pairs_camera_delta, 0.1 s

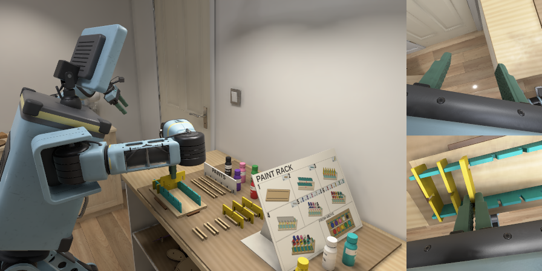R -133 175 1227, 1 95 30, 55 24 -80, 5. L -418 -145 1497, 49 68 55, 13 56 -82, 70. Base. Camera 651, -1 -95 -30

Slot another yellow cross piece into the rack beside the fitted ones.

R: position x=+0 y=+2 z=+1 rotation rx=+0.1 ry=+0.1 rz=+0.0 grip=-5 | L: position x=+0 y=+0 z=+0 | base forward=+0 left=+0 turn_left=+0.0
